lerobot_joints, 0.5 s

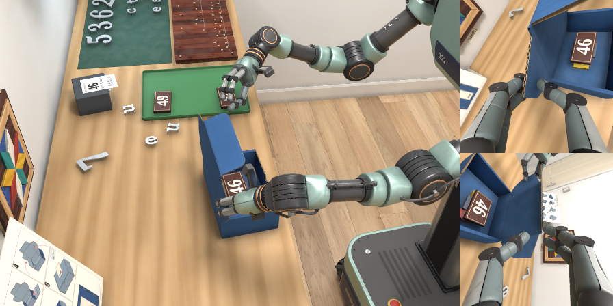R joints 28 14 87 71 -64 -40, 686 -152 1061, 61 75 -25, 33 5 94, 22, tips 0 -20 146, 12 19 146, -12 19 146. L joints 53 4 51 39 -77 6, 761 149 984, 44 -55 -71, -90 -27 -34, 0, tips 0 9 144, 12 -6 146, -12 -6 146. Torso joints 728. Base. Camera 934 955 1957, -16 -70 -69, -98 22 0
{"right_j1.pos": 28.0, "right_j2.pos": 14.1, "right_j3.pos": 86.8, "right_j4.pos": 71.5, "right_j5.pos": -64.2, "right_j6.pos": -39.6, "right_grip.pos": 17, "right_thumb_x.pos": 0.0, "right_thumb_y.pos": -20.1, "right_thumb_z.pos": 146.0, "right_index_x.pos": 11.5, "right_index_y.pos": 18.9, "right_index_z.pos": 146.4, "right_middle_x.pos": -11.5, "right_middle_y.pos": 18.9, "right_middle_z.pos": 146.2, "left_j1.pos": 52.8, "left_j2.pos": 4.4, "left_j3.pos": 50.8, "left_j4.pos": 38.8, "left_j5.pos": -76.6, "left_j6.pos": 6.3, "left_grip.pos": 0, "left_thumb_x.pos": 0.0, "left_thumb_y.pos": 8.8, "left_thumb_z.pos": 144.4, "left_index_x.pos": 11.5, "left_index_y.pos": -6.4, "left_index_z.pos": 146.0, "left_middle_x.pos": -11.5, "left_middle_y.pos": -5.8, "left_middle_z.pos": 145.8, "t1.pos": 727.6, "forward.pos": 0.0, "left.pos": 0.0, "turn_left.pos": 0.0}

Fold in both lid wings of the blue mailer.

{"right_j1.pos": 42.1, "right_j2.pos": 15.7, "right_j3.pos": 73.9, "right_j4.pos": 58.1, "right_j5.pos": -79.8, "right_j6.pos": -7.3, "right_grip.pos": 18, "right_thumb_x.pos": 0.0, "right_thumb_y.pos": -20.2, "right_thumb_z.pos": 146.0, "right_index_x.pos": 11.5, "right_index_y.pos": 19.3, "right_index_z.pos": 146.3, "right_middle_x.pos": -11.5, "right_middle_y.pos": 19.5, "right_middle_z.pos": 146.4, "left_j1.pos": 52.7, "left_j2.pos": 4.4, "left_j3.pos": 50.9, "left_j4.pos": 38.8, "left_j5.pos": -76.5, "left_j6.pos": 6.4, "left_grip.pos": 0, "left_thumb_x.pos": 0.0, "left_thumb_y.pos": -10.1, "left_thumb_z.pos": 133.6, "left_index_x.pos": 11.5, "left_index_y.pos": 8.2, "left_index_z.pos": 137.9, "left_middle_x.pos": -11.5, "left_middle_y.pos": 9.6, "left_middle_z.pos": 138.1, "t1.pos": 727.6, "forward.pos": 0.0, "left.pos": -0.1, "turn_left.pos": 0.0}
